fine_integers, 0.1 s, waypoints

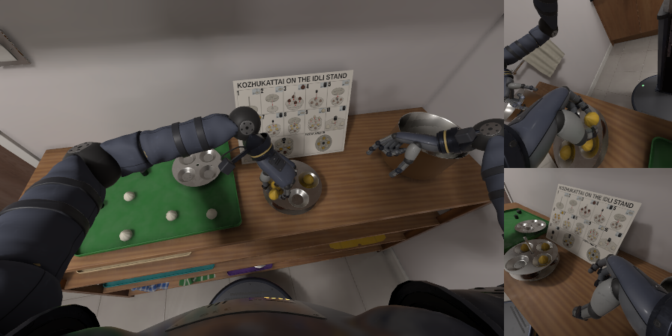R 464 -419 152, -19 46 -87, 93 38 0, 52, tips 15 1 125, 15 92 126, 6 44 74, -10 40 66, -21 39 60. L 383 -85 142, -1 0 -100, 55 83 0, 14, tips 15 -26 124, 16 -65 126, 6 -45 64, -10 -42 57, -22 -41 52. Base. Head -3 55. Camera 122 -5 642, 57 -3 -82, -6 -100 0
46350,-41878,15249,-14928,-22285,-4006,5183,1516,99,12461,1494,9212,12565,615,4353,7437,-958,4014,6607,-2142,3900,5995,38297,-8514,14176,-9081,-30009,-51,1423,1544,-2560,12405,1555,-6503,12557,629,-4462,6428,-968,-4244,5723,-2182,-4134,5201,0,0,0,-602,9600

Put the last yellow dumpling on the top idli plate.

46317,-41825,15233,-14924,-22282,-4017,5204,1509,76,12457,1490,9216,12562,616,4380,7481,-964,4019,6595,-2113,3928,6031,38860,-12992,12561,-8410,-30283,85,24,1619,-3268,12265,1646,-5752,12398,624,-4482,6497,-976,-4264,5718,-2153,-4136,5192,-1,7,6,-703,9548
